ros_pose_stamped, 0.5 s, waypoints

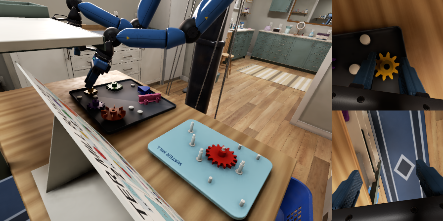R 488 -489 121, 17 -9 -98, -10 -99 7, 94. L 582 -185 52, 45 -23 -86, -45 -89 0, 40. Camera 938 516 377, -69 -51 -51, -64 76 9
right_pose: {position: {x: 0.4885, y: -0.4891, z: 0.1212}, orientation: {x: 0.995, y: -0.046, z: 0.086, w: 0.039}}
right_gripper: {position: 0.0940}
left_pose: {position: {x: 0.5822, y: -0.1854, z: 0.0524}, orientation: {x: 0.938, y: -0.224, z: 0.257, w: 0.062}}
left_gripper: {position: 0.0400}

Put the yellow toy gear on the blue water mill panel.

right_pose: {position: {x: 0.4886, y: -0.4891, z: 0.1211}, orientation: {x: 0.995, y: -0.046, z: 0.086, w: 0.039}}
left_pose: {position: {x: 0.5824, y: -0.1841, z: 0.0346}, orientation: {x: 0.937, y: -0.224, z: 0.261, w: 0.062}}
left_gripper: {position: 0.0000}
